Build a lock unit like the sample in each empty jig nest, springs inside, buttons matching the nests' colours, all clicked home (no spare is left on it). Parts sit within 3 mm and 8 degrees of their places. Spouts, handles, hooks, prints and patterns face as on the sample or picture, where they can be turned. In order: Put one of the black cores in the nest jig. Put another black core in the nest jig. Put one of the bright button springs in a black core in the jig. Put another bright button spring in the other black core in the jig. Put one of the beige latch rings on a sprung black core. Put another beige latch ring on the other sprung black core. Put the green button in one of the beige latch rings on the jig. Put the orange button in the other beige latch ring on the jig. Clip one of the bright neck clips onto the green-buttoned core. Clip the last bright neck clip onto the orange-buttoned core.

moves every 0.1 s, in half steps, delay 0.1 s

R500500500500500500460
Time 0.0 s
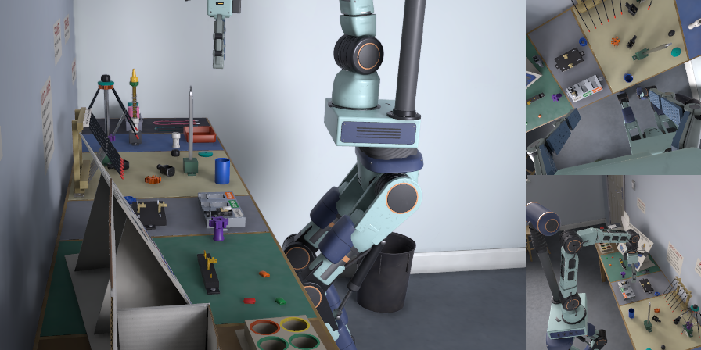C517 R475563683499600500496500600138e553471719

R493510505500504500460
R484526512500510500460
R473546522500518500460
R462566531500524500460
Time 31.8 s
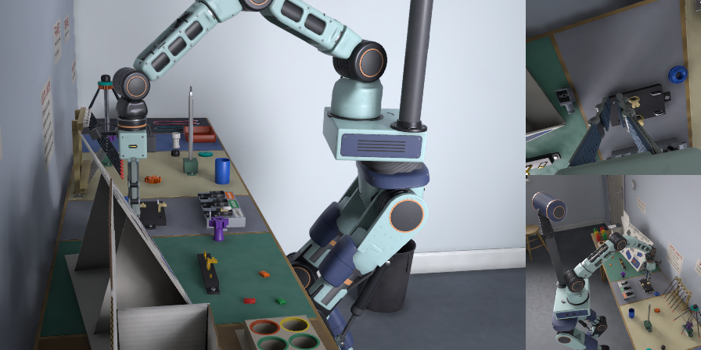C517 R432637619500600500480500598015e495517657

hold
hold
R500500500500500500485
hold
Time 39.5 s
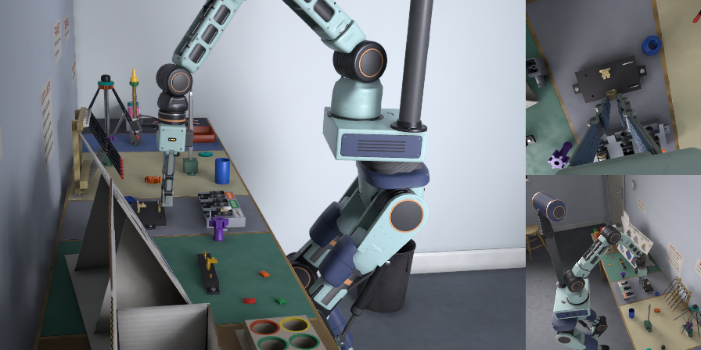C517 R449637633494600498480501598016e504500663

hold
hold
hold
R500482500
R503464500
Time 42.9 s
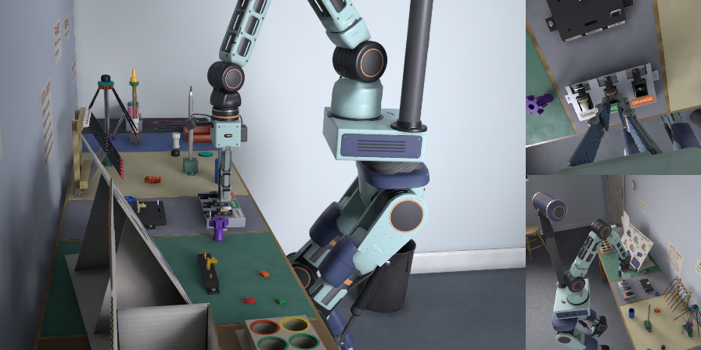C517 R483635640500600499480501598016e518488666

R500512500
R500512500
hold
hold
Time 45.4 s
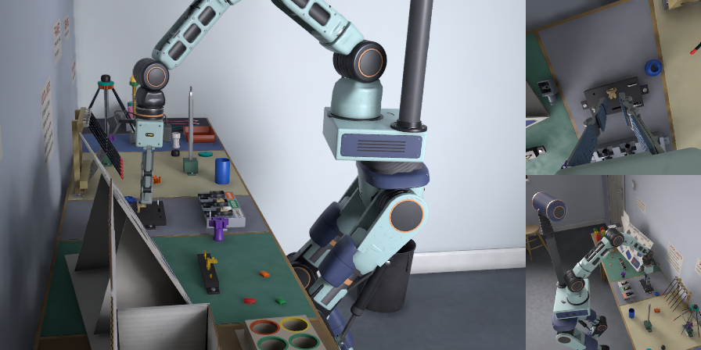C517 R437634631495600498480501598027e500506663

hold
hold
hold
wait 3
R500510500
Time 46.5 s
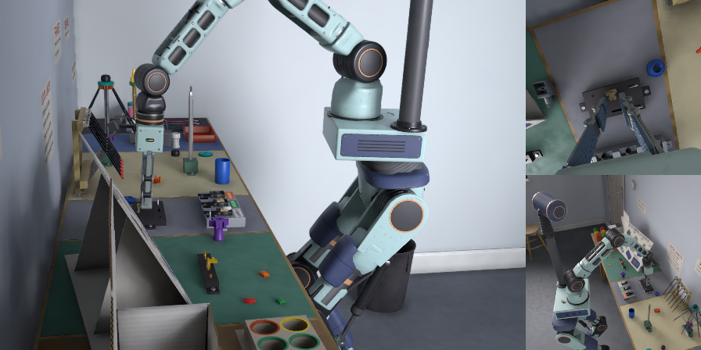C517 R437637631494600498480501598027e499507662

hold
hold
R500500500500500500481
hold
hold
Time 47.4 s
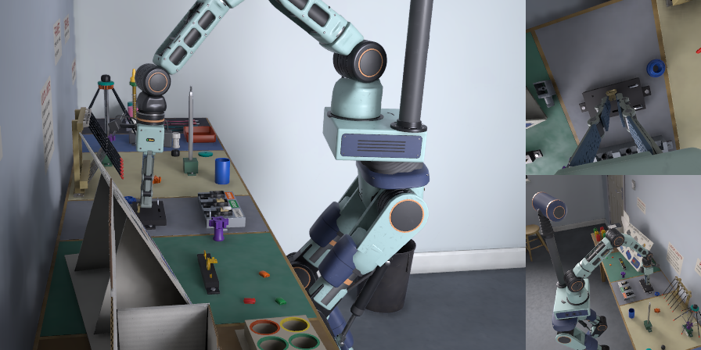C517 R437637631494600498480501598016e499507663

hold
R500482500
R503464503
R524450513501500498500
R546448527
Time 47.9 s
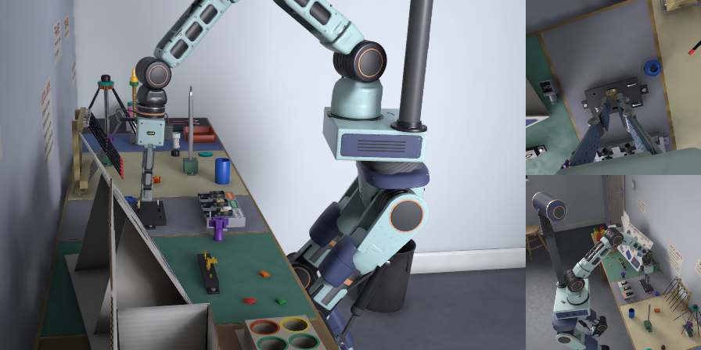C517 R438631631493600498480501598016e501504663

R567464539503500497500
R578486547501500496500
R583496548501500496500
R586496548502500494500
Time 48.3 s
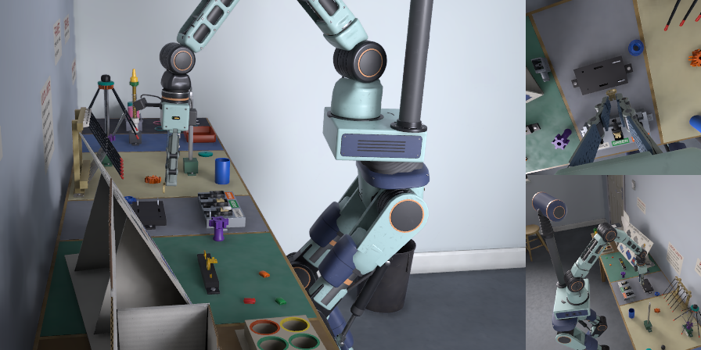C517 R453625640495600498480501598016e510493669

R586498548502500494500
R583500548
R575502544501500496500
R565508538502500494500
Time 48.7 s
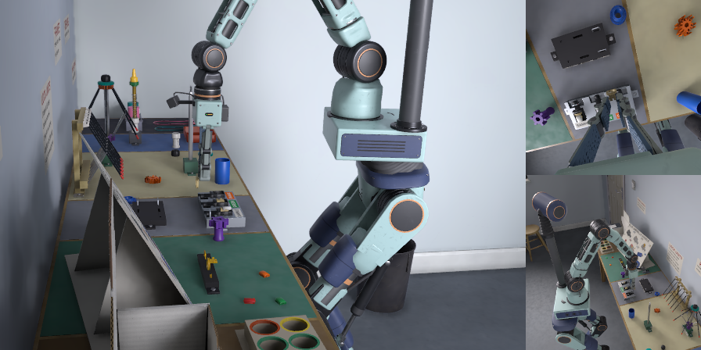C517 R472625651497600499479500598016e519484674

R544514525
R521518513
R508514507
R502508501
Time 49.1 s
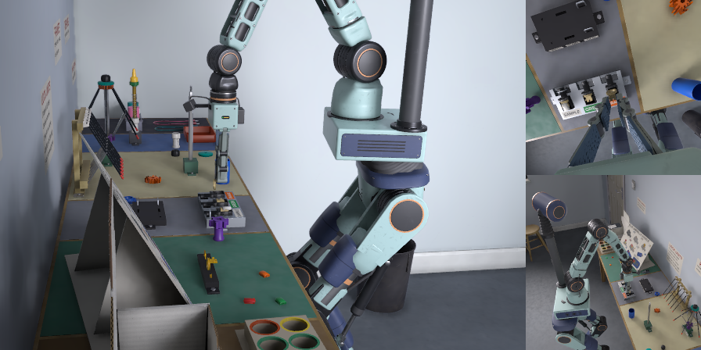C517 R480628655499600500479500598016e522482676

hold
hold
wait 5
R500504500
R500508500498500499500
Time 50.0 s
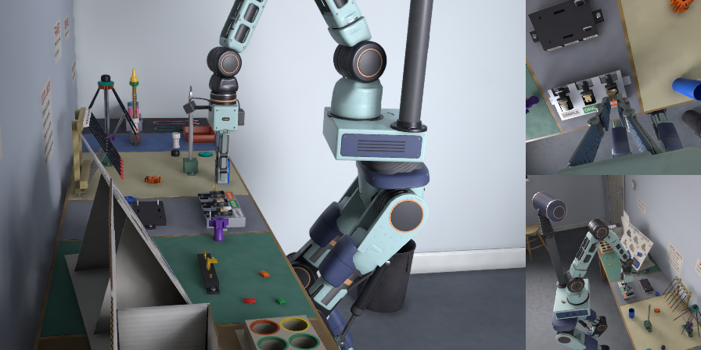C517 R480628655499600500479500598016e521483675

R499510502
R499514502
R500518500
R498520499
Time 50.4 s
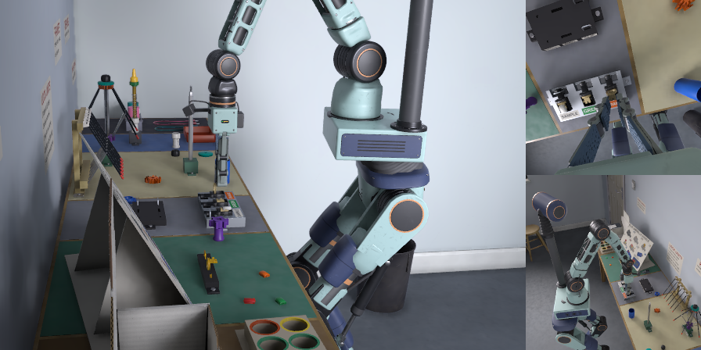C517 R480631656500600500479501598016e519484675

R498520499
R500518500501500498500
R500516500
R500514500
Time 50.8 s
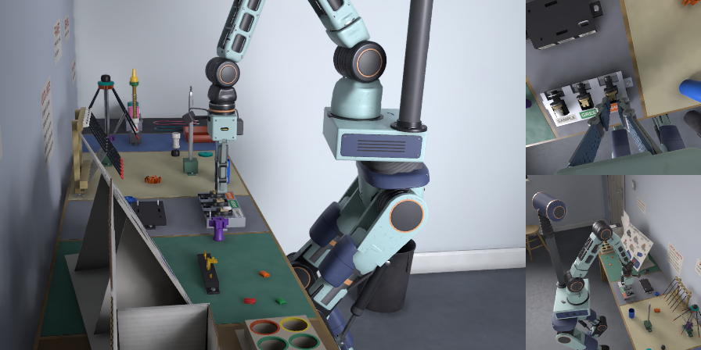C517 R480635655501600500479500598016e516487673

R500514500500500500500
hold
hold
R500506500500500500510
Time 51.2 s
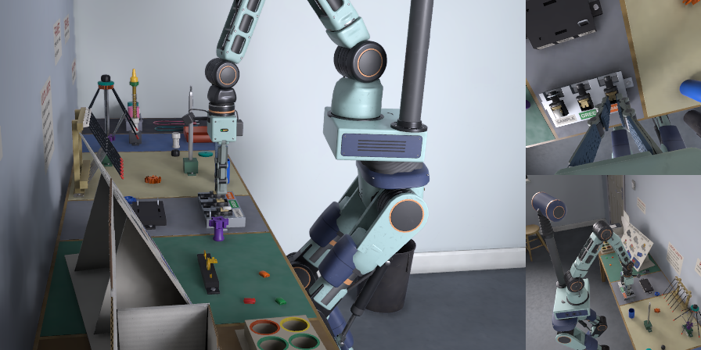C517 R480635655501600500479500598016e515487673

R500502500500500500505
hold
R500502500
hold
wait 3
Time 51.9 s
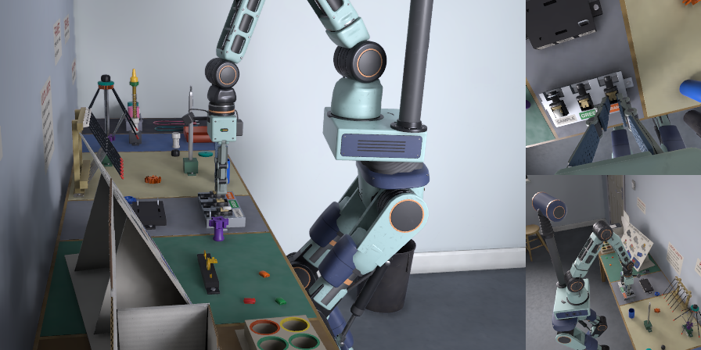C517 R480635655501600500479500598020e516487673

R500490500
R502480494500502500500
R510476464500510500500
R519480432501520498503
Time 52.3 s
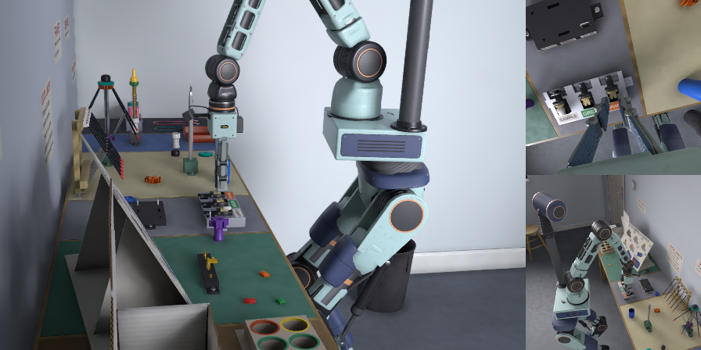C517 R480632654501600500481500598021e517486674

R525490410501526498503
R529498403500528497500
R528500400500528497500
R528500397498530499500
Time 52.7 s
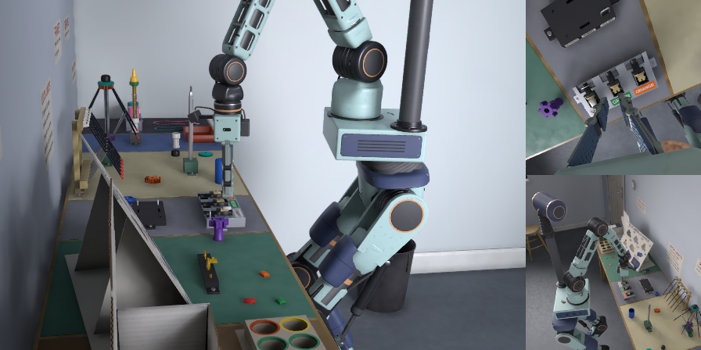C517 R486630634502600500501500600024e522486664

R528500397498530499500
R527502399498530499500
R527500399498530499500
R530500399497530497500
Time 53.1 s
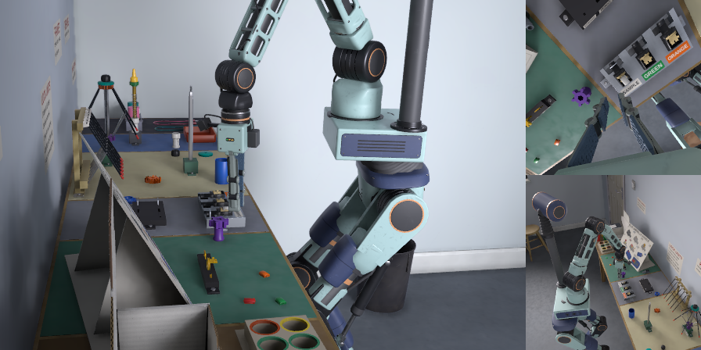C517 R492630612503600500523500597024e527489651

R530500399497530497500
R528500397498528499500
R528500400498528499500
R528500400497530497500
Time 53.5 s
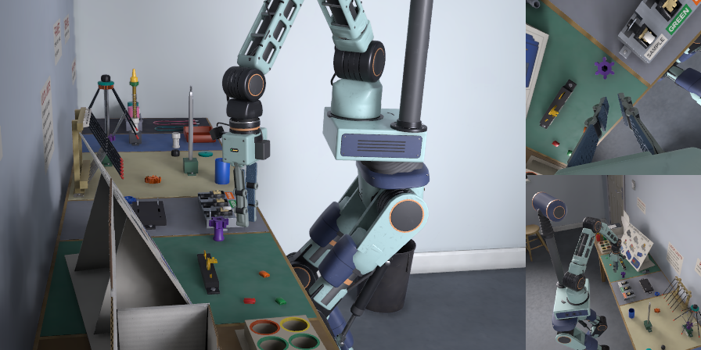C517 R499630589505600498545499589024e532495639

R527500399497530497500
R528500397497530497500
R530500399497528500500
R530500399497528500500
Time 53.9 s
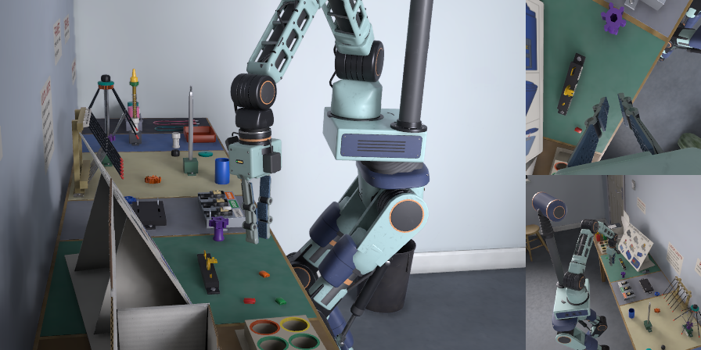C517 R505630566506600496564499577024e537503628

R530502399496530499500
R527502399496530499500
R528500397496528499500
R528506400496528499500
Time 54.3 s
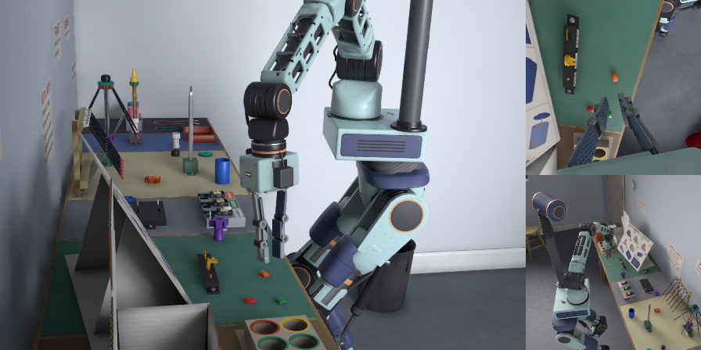C517 R512630544506600493580499560024e542515618

R525524416497524500500
R518540436497518500500
R509542463497510500500
R501536487497504500500
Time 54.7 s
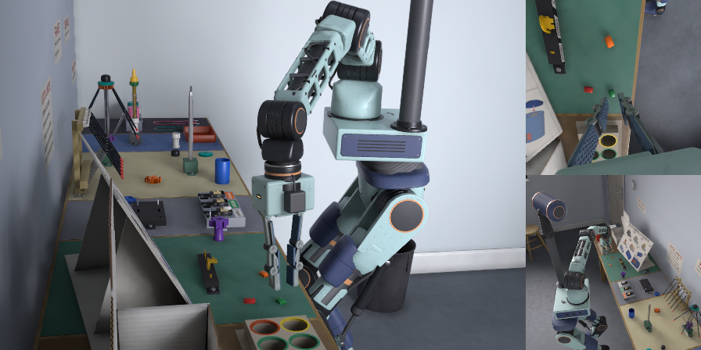C517 R517636528505599491589499547024e545532610

R498520496
R500510500
hold
hold
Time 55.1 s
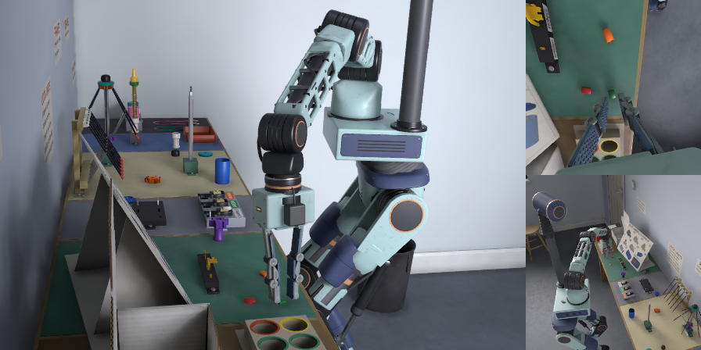C517 R517641527505599491589500546024e544536608

hold
hold
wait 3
R501510498
R501520498
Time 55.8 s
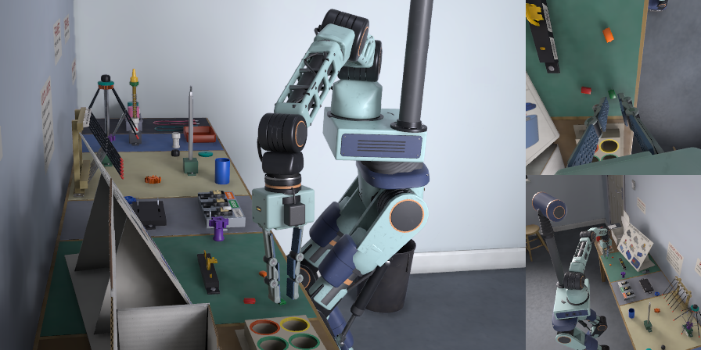C517 R517641527505599490589500546024e545536608

R501516498
R500506500
R500502500500500500497
R500502500500500500490
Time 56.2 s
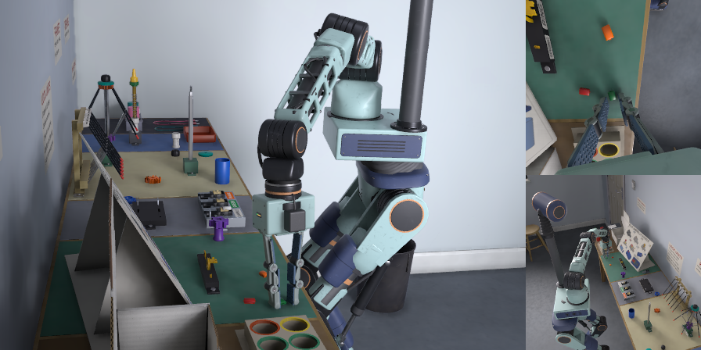C517 R517643527505599490589500546024e544538608

R500502500500500500484
hold
hold
hold
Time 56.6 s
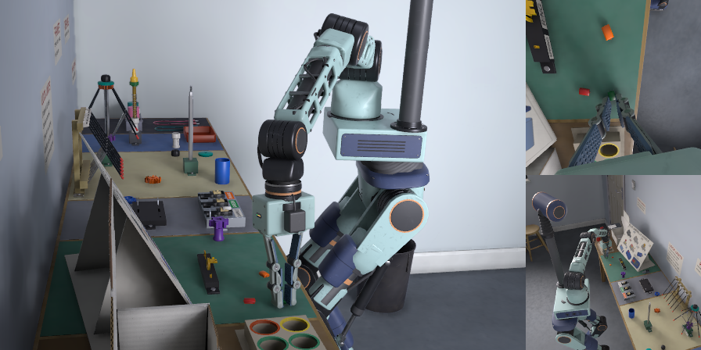C517 R517643527505599490589500546013e544538608

hold
R500492500
R499480502500498500500
R497454513500496500500
R491436529500490500500
